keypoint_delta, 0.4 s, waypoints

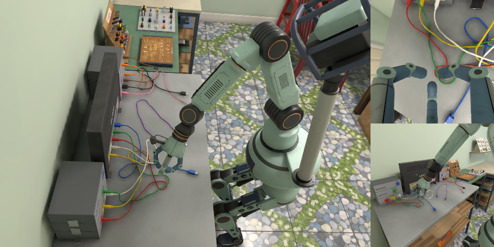R 6 1025 710, -37 84 -40, 19 48 86, 22, tips 0 -19 132, 16 10 132, -17 9 133. Base. Camera 1123, 7 73 68, 100 -9 0

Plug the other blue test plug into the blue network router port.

R503491533564516491533508494t500501500i501501500m499500500 B500500500
